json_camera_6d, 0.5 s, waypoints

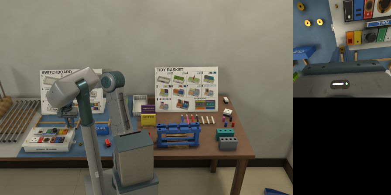R -452 167 1595, 2 84 54, -100 0 5, 18. Base. Camera 1064, -2 -84 -54
{"arm": {"position": [-0.452, 0.167, 1.595], "rotation": [-0.045, 0.543, -0.839, -0.999, -0.005, 0.051], "gripper": 0.018}, "base": [0.000, 0.000, 0.000]}

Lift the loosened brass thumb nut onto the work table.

{"arm": {"position": [-0.452, 0.165, 1.594], "rotation": [0.594, 0.422, -0.685, -0.804, 0.342, -0.487], "gripper": 0.000}, "base": [0.000, 0.000, -0.001]}
